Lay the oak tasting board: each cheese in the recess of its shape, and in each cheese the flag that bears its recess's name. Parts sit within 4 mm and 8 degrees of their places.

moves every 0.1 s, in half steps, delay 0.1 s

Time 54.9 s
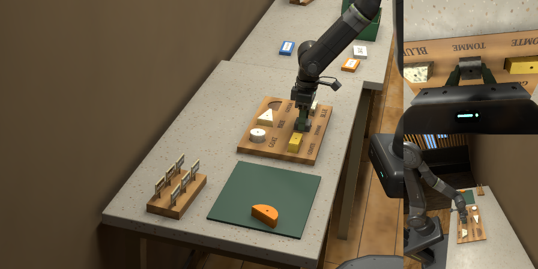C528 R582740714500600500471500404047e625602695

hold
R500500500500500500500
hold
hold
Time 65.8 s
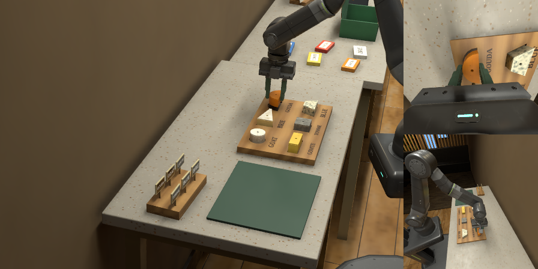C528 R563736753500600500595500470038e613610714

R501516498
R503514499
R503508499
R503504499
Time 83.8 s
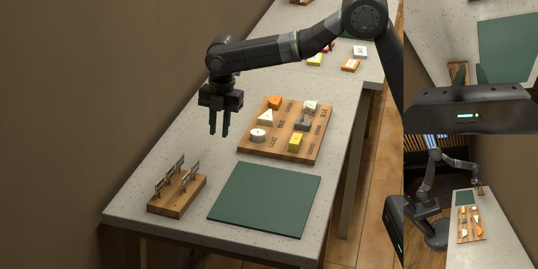C528 R510714643499600497594500465024e590618614

R440524437
R457536453
R478536475
R493528491
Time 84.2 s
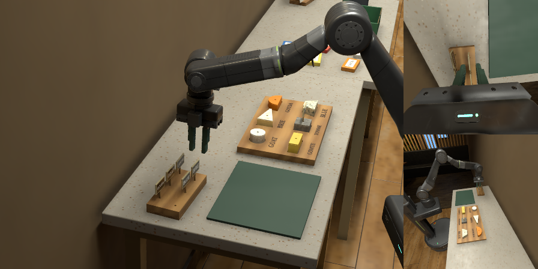C528 R500721633499600497593500464024e582624610

R501512498
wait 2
R502500501
hold
R504500502
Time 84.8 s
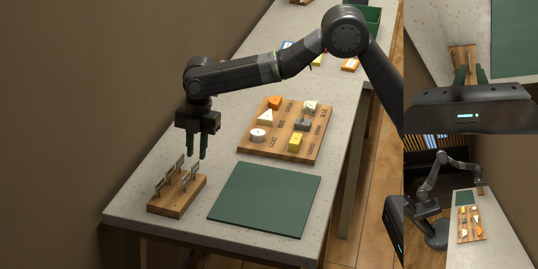C528 R500722633499600497593500464024e581625610

R504500502
hold
hold
R500510500
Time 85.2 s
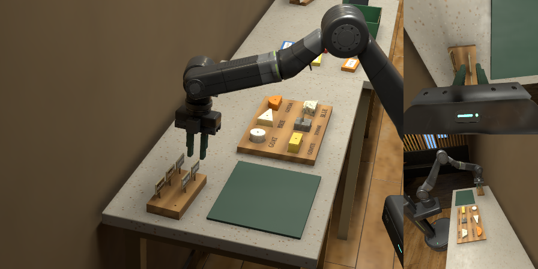C528 R500723633499600497593500464024e582625610

R500524500
R500536500
R501540498
R501534498
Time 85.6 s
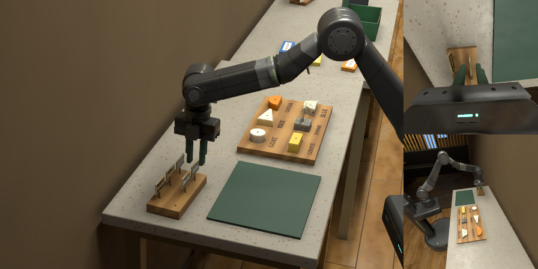C528 R500730633499600497593500464024e579628611

R503522499
R503508499
hold
hold
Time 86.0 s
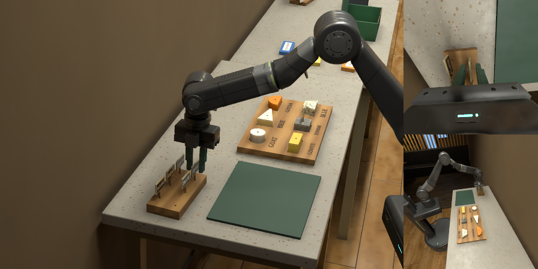C528 R500733633499600497593500464024e578629611

R500498500500500500476
hold
R503500499
hold
R503498499
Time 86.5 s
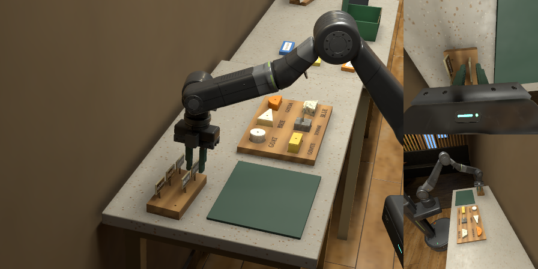C528 R500733633499600497593500464007e578629611

hold
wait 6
R503496499
hold
hold
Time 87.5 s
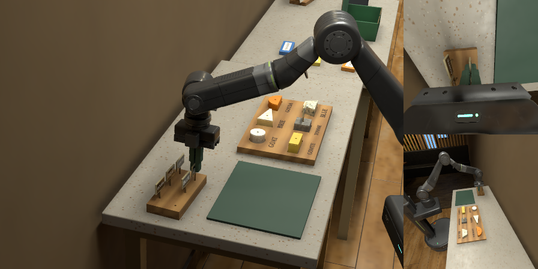C528 R500733633499600497593500464003e578629611

hold
R501488498
R501472498
R503448499
R504428502
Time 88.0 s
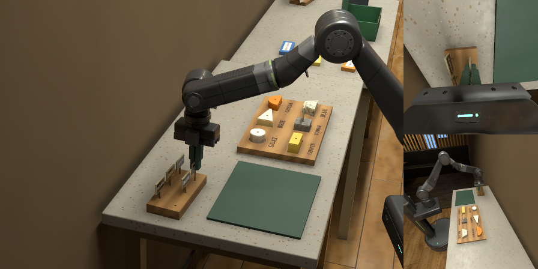C528 R500729633499600497593500464003e580627610

R510412513
R519408528
R533424551
R545448572
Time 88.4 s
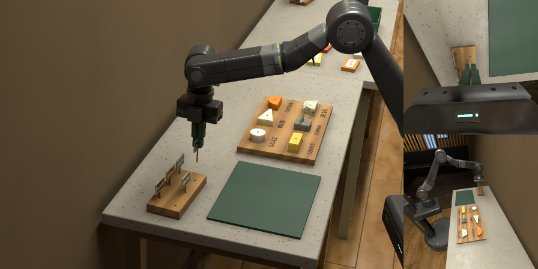C528 R502711637498600497593500464003e587620613

R553474584500498500500
R555490589
R557498590500498500500
R556498592500498500500
